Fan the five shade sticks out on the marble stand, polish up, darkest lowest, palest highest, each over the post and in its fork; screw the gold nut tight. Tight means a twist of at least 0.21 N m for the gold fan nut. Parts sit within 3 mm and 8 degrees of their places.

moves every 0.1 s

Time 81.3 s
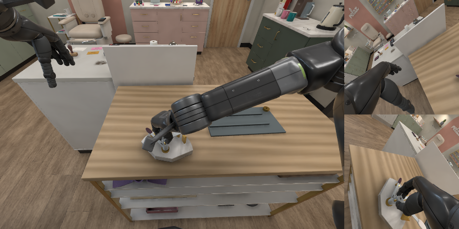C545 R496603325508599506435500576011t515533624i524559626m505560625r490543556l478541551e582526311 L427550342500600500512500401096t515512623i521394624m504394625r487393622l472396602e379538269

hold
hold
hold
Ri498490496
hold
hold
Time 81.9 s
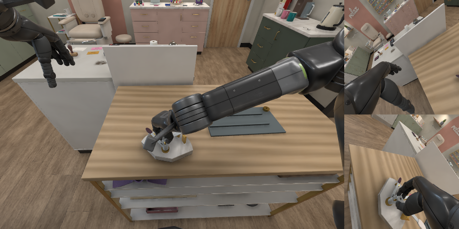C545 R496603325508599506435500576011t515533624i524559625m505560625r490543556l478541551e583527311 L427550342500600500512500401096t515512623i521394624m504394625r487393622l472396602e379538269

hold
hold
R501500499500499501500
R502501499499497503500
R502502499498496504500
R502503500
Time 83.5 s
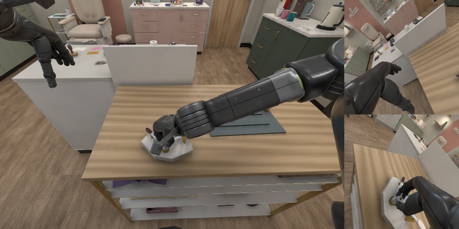C545 R496609325504600505432499573011t515533624i524559625m505560625r490543556l478541551e585532312 L427550342500600500512500401096t515512623i521394624m504394625r487393622l472396602e379538269

R501503499
R501502499
R501499499
hold
hold
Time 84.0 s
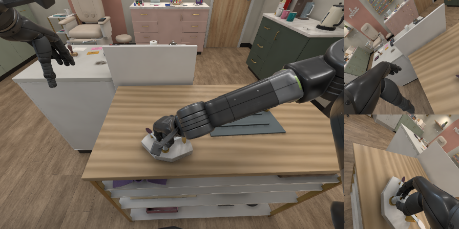C545 R496609326504600505432499573011t515533624i524559625m505559625r490543556l478541551e585533312 L427550342500600500512500401096t515512623i521394624m504394625r487393622l472396602e379538269

hold
hold
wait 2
R501499499500499500500
hold
R501501499t500515495
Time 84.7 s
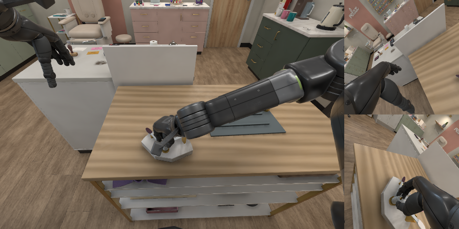C545 R496609325504600505431499573011t515533624i524559625m505559625r490543556l478541551e585533312 L427550342500600500512500401096t515512623i521394624m504394625r487393622l472396602e379538269

R500502499
hold
R501499499
hold
hold
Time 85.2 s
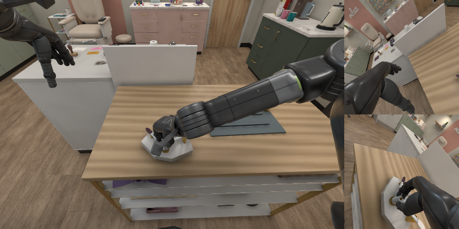C545 R496609325504600505431499573011t514533624i524558625m505559625r490543556l478541551e585533312 L427550342500600500512500401096t515512623i521394624m504394625r487393622l472396602e379538269

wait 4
R500499500
hold
R500500500
R501502499
R501501499
hold
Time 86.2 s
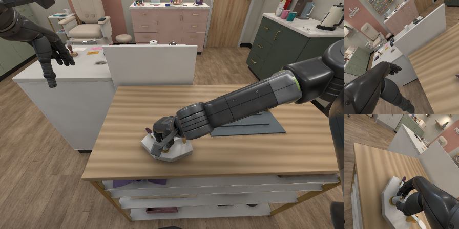C545 R496610325504600505431499573011t514533624i524558625m505559625r490543556l478541551e585533312 L427550342500600500512500401096t515512623i521394624m504394625r487393622l472396602e379538269

hold
Rt501515495i498491497
Rt501507498i499496499m500497499
Rt500499500i500500499m500501500
Ri500501500
Rt500499500i500501500m500502500
Rt500499500i500502500m500502500
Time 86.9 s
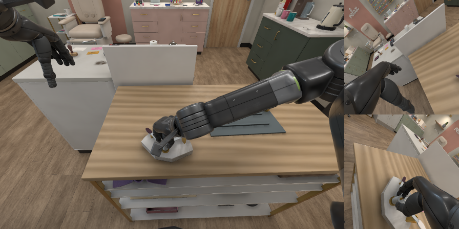C545 R496610326504600505431499573015t514531624i524561625m505561625r490543556l478541551e585533312 L427550342500600500512500401096t515512623i521394624m504394625r487393622l472396602e379538269

Rt500497500i500503500m500504500
Rt500490500i500511500m500510500r500498503l501498502
Rt500492500m501509500r500498506l501498505
Ri500507500r500499505l501498506
Rr500500503l500499503
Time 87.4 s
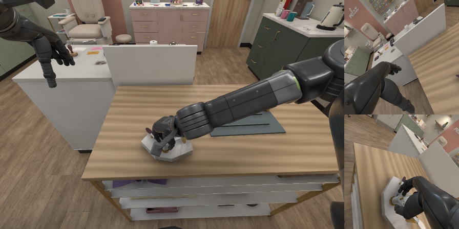C545 R496610326504600505431499573034t514522624i524571625m506571625r490541561l479539555e585533312 L427550342500600500512500401096t515512623i521394624m504394625r487393622l472396602e379538269

Rt501500500r500500502l500500502
Rr500500502l500500502
R501495499r500500502
R501489499r500500502
R503481500r500500502l500500502
R507474502r500500502
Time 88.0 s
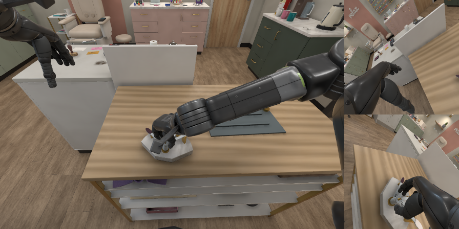C545 R496606326504600505431499573034t515522624i524571625m506571625r490541564l478539559e586531311 L427550342500600500512500401096t515512623i521394624m504394625r487393622l472396602e379538269

R520477509
R536488517499501501500r500499501e536497480
R549498523e545504475
R553501525e544509473
R552502524499501500500e540511473
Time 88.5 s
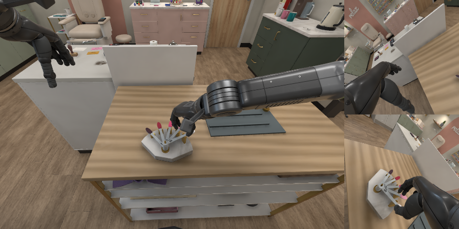C545 R514601335503600504432499573034t515522624i524571625m506572625r490540566l478539560e604530300 L427550342500600500512500401096t515512623i521394624m504394625r487393622l472396602e379538269

R551503524e535511473
R550504524e532510473
R550505524500501501500e527513475
R551504525500501501500e524513476
R551506524499501500500e520514479
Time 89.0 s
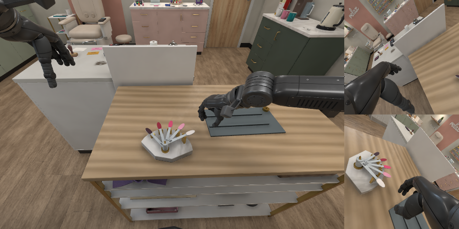C545 R540603348502600503433499574034t515522624i524571625m506571625r490540566l478539560e620536287 L427550342500600500512500401096t515512623i521394624m504394625r487393622l472396602e379538269

R551505524e517519482
R550505524500501500500
R550506524500501500500
R550506524500501500500
R550506524
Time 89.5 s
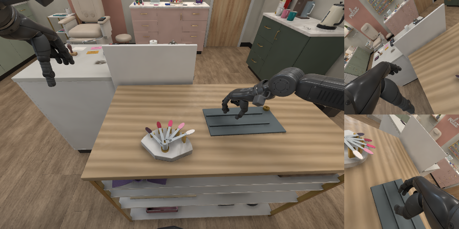C545 R567606360501600501435500576034t515522624i524571625m506571625r490540566l478539560e626544279 L427549341500600500512500401096t515512623i521394624m504394625r487393622l472396602e379538269

R550505524500501500500
R550505524499501500500e499505504
R550505524e495504507
R550505524500500500500e493505512
R550506524500501500500e491509514
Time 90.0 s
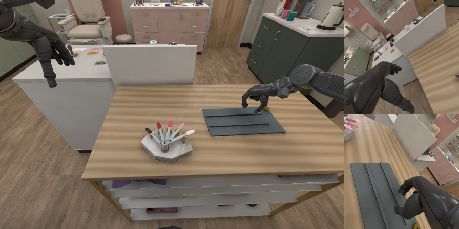C545 R593610373500600500435500576034t515522624i524571625m506571625r490540566l478539560e625548282 L427550342500600500512500401096t515512623i521394624m504394625r487393622l472396602e379538269

R549505524e487509520
R550505524500501500500e481510526
R544505521
R537506518
R526506512
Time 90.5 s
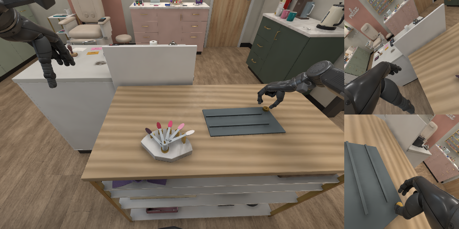C545 R616614385499600499436500577034t515522624i524571625m506571625r490540566l478539560e615554295 L427550342500600500512500401096t515512623i521394624m504394625r487393622l472396602e379538269

R515507507
R508506502
R503505500
R501503499
hold
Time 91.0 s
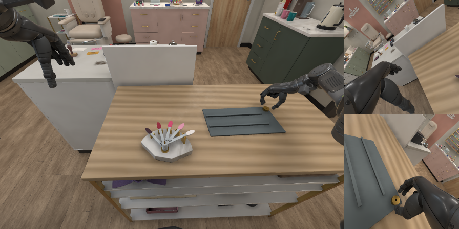C545 R621618387499600500436500577034t515522624i524571625m506571625r490540566l478539560e608559301 L427550341500600500512500401096t515512623i521394624m504394625r487393622l472396602e379538269

R499500499
hold
hold
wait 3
R499498498
R498497498
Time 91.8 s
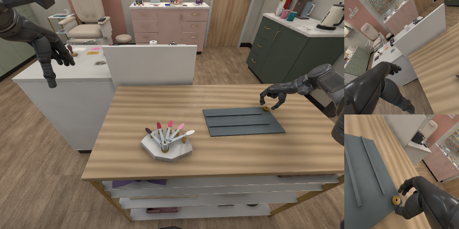C545 R621618387500600500436500577034t515522624i524571625m506571625r490540566l478539560e608559301 L427550341500600500512500401096t515512623i521394624m504394625r487393622l472396602e379538269

hold
hold
R499499498
R498503498
R498506497
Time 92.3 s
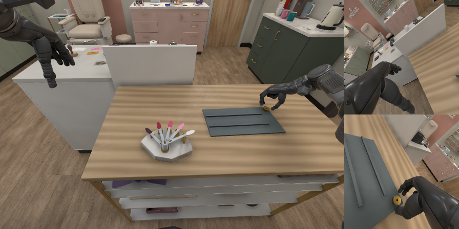C545 R620619387500600500436500577034t515522624i524571625m506571625r490540566l478539560e609559300 L427550341500600500512500401096t515512623i521394624m504394625r487393622l472396602e379538269

R499509497
R500509497
R499507498
R499503499
hold
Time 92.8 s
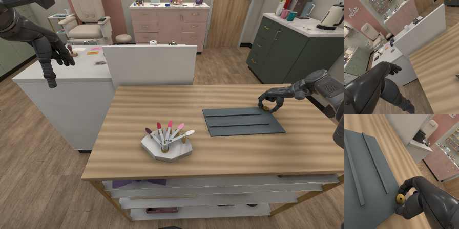C545 R620623386500600500437500577034t515522624i524571625m506571625r490540566l478539560e609561300 L427550341500600500512500401096t515512623i521394624m504394625r487393622l472396602e379538269

hold
hold
Rt500504500i500495500m500495500
hold
Rt500504500m500495500
Rt500504500i500495500m500495500
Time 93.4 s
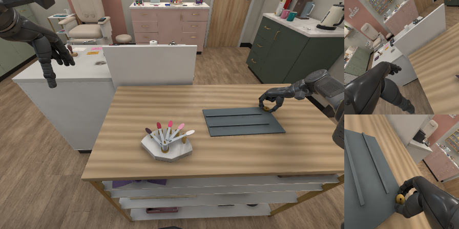C545 R620623386500600500436500577026t515526624i524567625m506567625r490540566l478539560e609561300 L427550341500600500512500401096t515512623i521394624m504394625r487393622l472396602e379538269

Ri500495500m500495500
Rt500499500i500495500m500500499
Rt500501500i500499500m500498499
Rt500509498i499498499m500496498r500500499l501500499
Rt501515496i499496498m500493498r500500497l501500497
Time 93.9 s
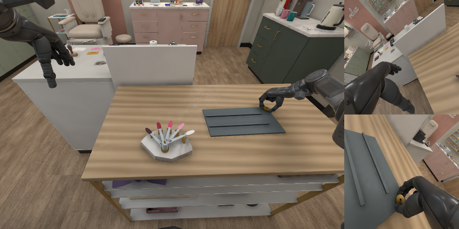C545 R620623386500600500436500577023t515526624i524563625m506565625r490540566l479539559e609561300 L427550341500600500512500401096t515512623i521394624m504394625r487393622l472396602e379538269

Rt501512497m500495498
Rt501512497m500494498r500500497
Ri499495499r500500497l501501497
R499495499
R499492499t500511497m499493498r500500497
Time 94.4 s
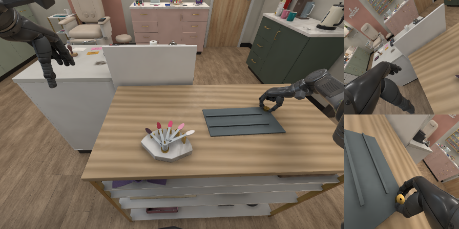C545 R620622386500600500436500577022t516528624i524563625m507565625r490540561l479540555e609561300 L427550341500600500512500401096t515512623i521394624m504394625r487393622l472396602e379538269

R498485498r500501497l500500498
R496476497
R487469493501496500500r500501497l500500498
R472470486500489500500
R461475480500481500500
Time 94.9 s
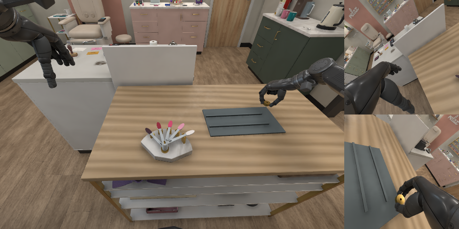C545 R613610383500600500429500570021t516528624i524563625m506565625r490541557l479540552e616554294 L427550341500600500512500401096t515512623i521394624m504394625r487393622l472396602e379538269

R456483477500473500500r500501499l500501499
R454488477500467500500t500513497m500493497
R454490478500464500500t500514496i499494498m500492497r499501499
R455491478499464501500t500516496i499493498m500491497r499501499l500501499e490497510
R455491477499464501500e488495513
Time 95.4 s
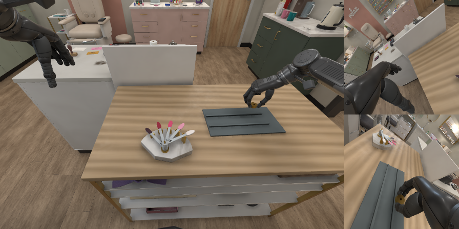C545 R590605371500600500402500518021t516528624i524563625m506565625r490542556l478541551e616551293 L427550341500600500513500401096t515512623i521394624m504394625r487393622l472396602e379538269

R455491477500464501500r500501499e487496514
R455490478500464500500m500491496e484496516
R455491478499464500500e481496517
R455491478499465500500e480496517
R455491478499465501500e479497516
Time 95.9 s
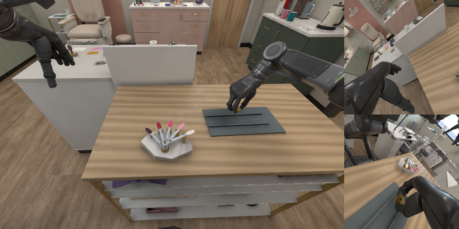C545 R567601360500600500410501456021t516528624i524563625m506565625r490543555l478542551e609549301 L427550342500600500512500401096t515512623i521394624m504394625r487393622l472396602e379538269

R456491478500465501500e477496518
R455492477500464500500t499513496i499495498m500492497r500501500e474494518
R455493478500465500500t499511497i499496499m500493498
R455495478499465500500
R456497477499465500500t500514496i500495499m500492497
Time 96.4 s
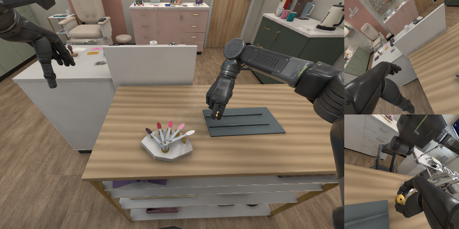C545 R544598349500600500455500411021t515528624i523563625m506565626r490543556l478542551e596547310 L427550342500600500512500401096t515512623i521394624m504394625r487393622l472396602e379538269

R456498477500465500500t500512497i500496499m500493497e466497516
R456498477500465500500t500513496i499495498m500492496e463496515
R456498478500465500500t500515496i499494498m500491496e459495514
R455498478500465500500t500516495m500490496e454488512
R455499477500465500500m500491497e450480509
